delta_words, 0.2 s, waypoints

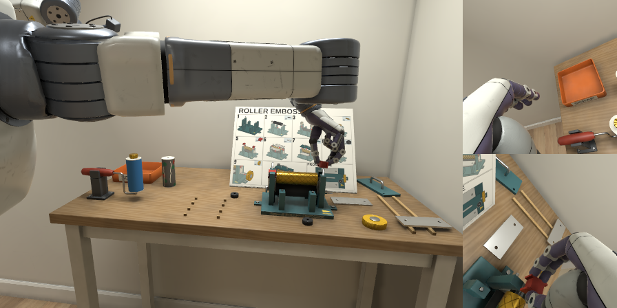R 258 194 732, -13 97 -20, 99 11 -8, 16, tips 15 31 124, 23 61 125, 6 62 125, -10 42 56, -22 42 51. L -376 29 759, 0 100 0, 16 0 -99, 96, tips 15 12 123, 21 -106 124, 4 -106 125, -13 -107 122, -28 -104 102. Base. Camera 335, 0 24 97, 100 -1 0

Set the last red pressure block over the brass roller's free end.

R right 1 down 5 near 7 tipnear 1 cw 3 tipleft 1 close 15t502520493i499490496m500492497r500500500l501500500 L right 0 B500500500
